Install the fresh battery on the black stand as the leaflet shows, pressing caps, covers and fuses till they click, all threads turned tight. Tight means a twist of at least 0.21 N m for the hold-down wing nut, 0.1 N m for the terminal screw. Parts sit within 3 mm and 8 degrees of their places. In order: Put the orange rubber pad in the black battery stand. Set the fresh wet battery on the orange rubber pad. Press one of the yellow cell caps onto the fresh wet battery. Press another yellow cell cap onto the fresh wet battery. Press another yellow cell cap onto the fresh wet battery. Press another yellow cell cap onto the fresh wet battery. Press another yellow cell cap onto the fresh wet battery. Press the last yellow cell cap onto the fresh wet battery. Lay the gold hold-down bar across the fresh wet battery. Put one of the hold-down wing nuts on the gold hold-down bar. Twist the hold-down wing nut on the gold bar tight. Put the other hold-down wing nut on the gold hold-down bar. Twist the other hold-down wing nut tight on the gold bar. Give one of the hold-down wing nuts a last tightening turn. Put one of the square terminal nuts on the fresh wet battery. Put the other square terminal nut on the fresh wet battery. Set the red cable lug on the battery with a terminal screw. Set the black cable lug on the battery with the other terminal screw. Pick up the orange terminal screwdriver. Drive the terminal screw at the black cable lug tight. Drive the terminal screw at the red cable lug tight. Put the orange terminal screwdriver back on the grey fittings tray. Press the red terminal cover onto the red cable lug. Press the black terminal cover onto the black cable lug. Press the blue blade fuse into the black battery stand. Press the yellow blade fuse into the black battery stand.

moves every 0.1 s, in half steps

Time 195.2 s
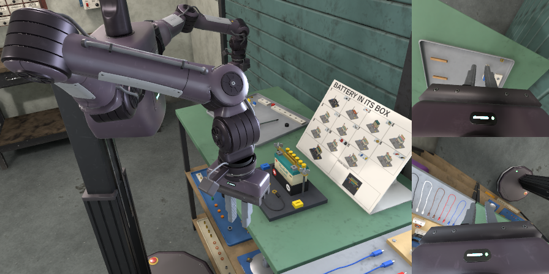C531 R506633381500600500416500554020e433535381 L528680658500600500578500562019e473583619

B485549461
B487543465
B490535472
B492525479
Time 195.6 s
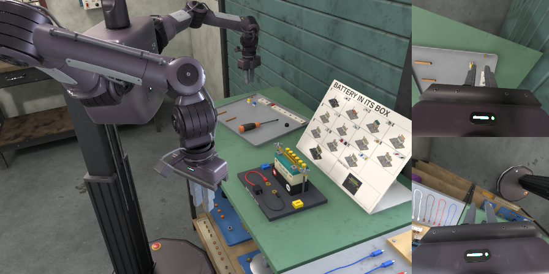C531 R487632395500600500423500564020e416535400 L543680667500600500585500552019e482583633

B495515487
hold
hold
hold
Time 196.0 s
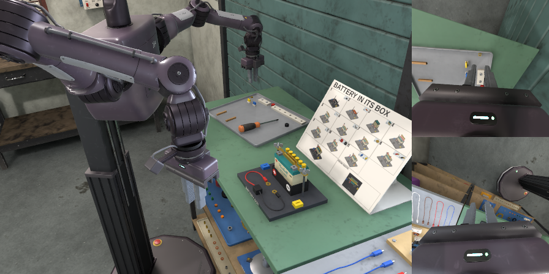C531 R484633396500600500425500566020e413535404 L546680667500600500586500550019e483583636

hold
hold
hold
hold
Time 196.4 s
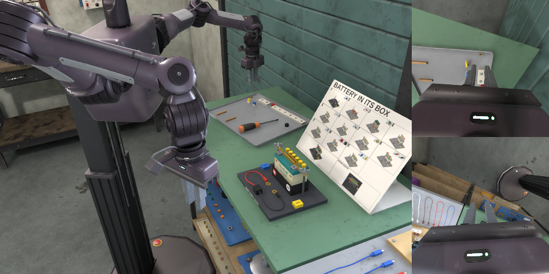C531 R484633397500600500425500566020e413535404 L546680667500600500586500550019e484583635

hold
hold
L497498495
L496512497
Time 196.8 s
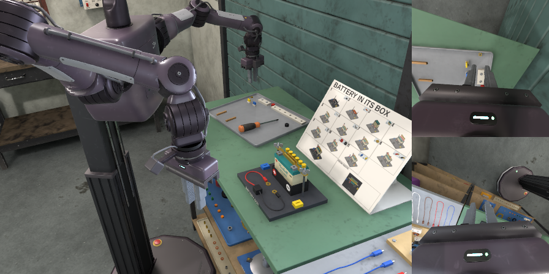C531 R484633396500600500425500566020e413535404 L546680667500600500586500550019e483583636

L496528497
L499542496e512526490
L497550495e513536492
L494546497e512526490
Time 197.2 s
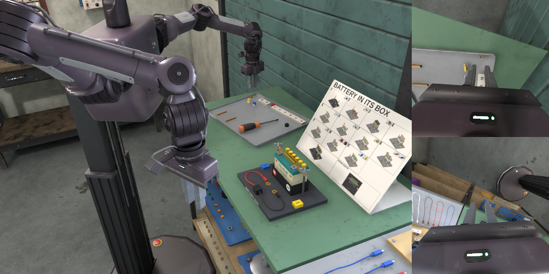C531 R484633397500600500425500566020e413535404 L545689667500600500586500550019e485588634

L499530496
L498514498
hold
hold
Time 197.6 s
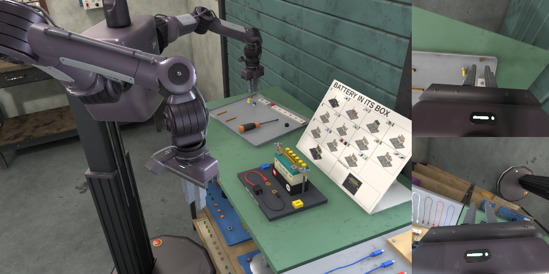C531 R484633397500600500425500566020e413535404 L545693667500600500586500550019e487590633

hold
hold
hold
L499496496
L497496493
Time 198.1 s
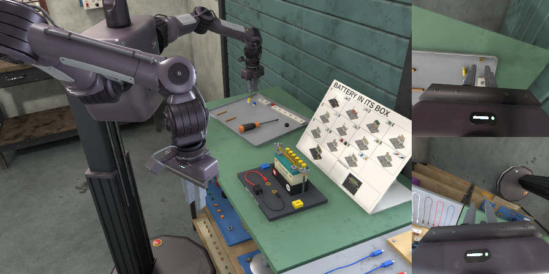C531 R484633397500600500425500566020e413535404 L546693667500600500586500550019e487590633

hold
hold
hold
L498510500
L500522502500498500500
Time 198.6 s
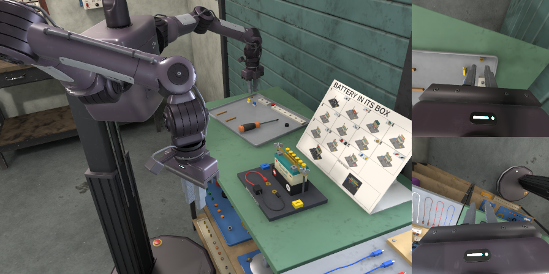C531 R483633397500600500425500566020e413535404 L545694666500600500586500550019e487590633

L500526502
L498526500500498500500
L498524500
L498520500
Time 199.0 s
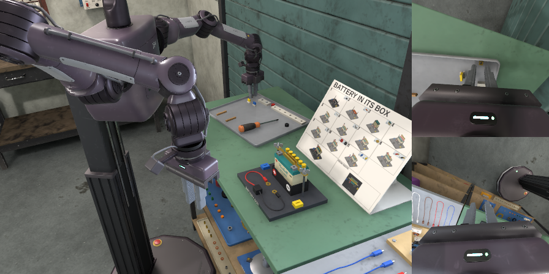C531 R484633397500600500425500566020e413535404 L546700667500600500586500552019e490594631

L496510497
L496502497
hold
L498498498500500500481
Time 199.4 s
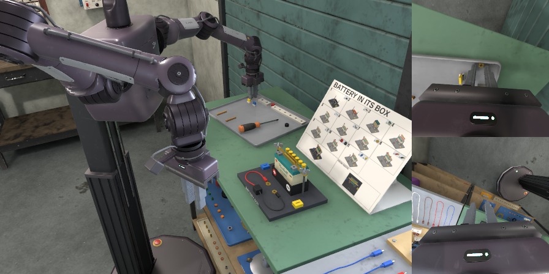C531 R484633397500600500425500566020e413535404 L546702667500600500586500552019e490595630

hold
hold
hold
hold
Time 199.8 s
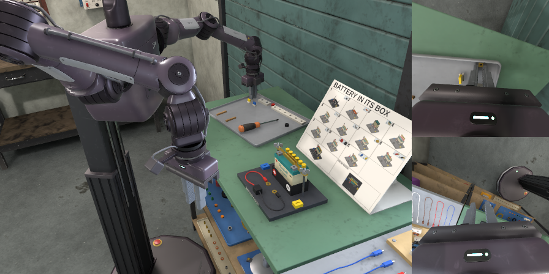C531 R484633397500600500425500566020e413535404 L546702667500600500586501552009e490595630

hold
hold
hold
L498474498
L497450492500502498500
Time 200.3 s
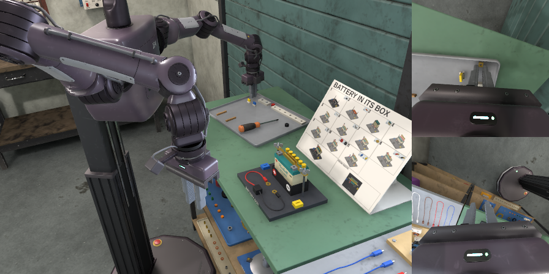C531 R484633397500600500425500566020e413535404 L546699666500600500586500551009e489594631

L497434467500508500500
L497432439500516500500
L498448413500522500500
L499468397500526500500
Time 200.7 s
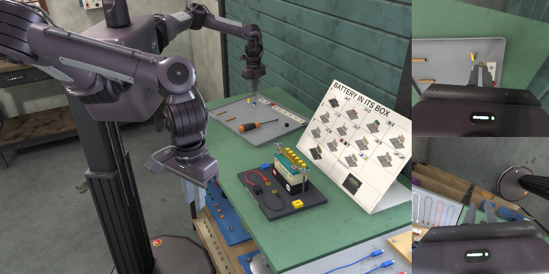C531 R483633397500600500425500566020e413535404 L546687652501600500592499540009e480586637

L500480389500528502500
L500482389500530502500
Re502500498 L497482391500530500500e507490497
L497482391498528500500e515488494
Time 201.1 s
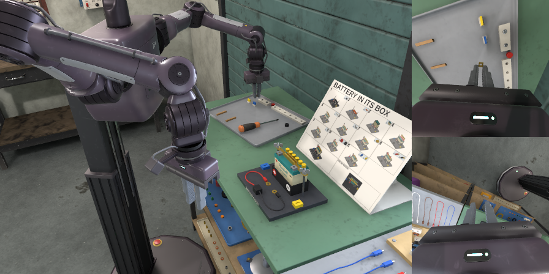C531 R484633396500600500425500566020e413535404 L546683628500600501598500518009e479584638

L497482391498528500500
L497482391500528500500
L499482391500530500500
L499482393500530500500
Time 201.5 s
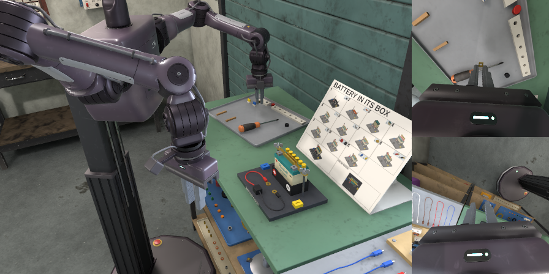C531 R483633396500600500425500566020e413535404 L546679604500600501600500496009e484583635

L497482391498528500500
L497482391498528502500e552486461
L499480393500528502500
L499480393500528500500
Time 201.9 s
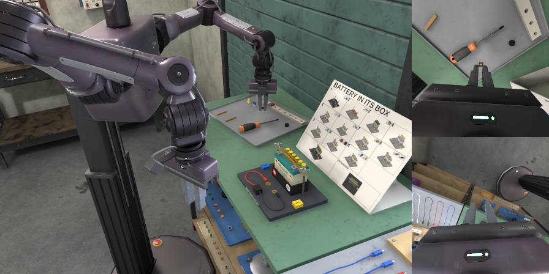C531 R484633396500600500425500566020e413535404 L547675580500600500597500475009e494581628

L497482391500530500500
L497482391498530500500e555488437
L499482393498528500500e555474429
L499480395500528500500e551472424
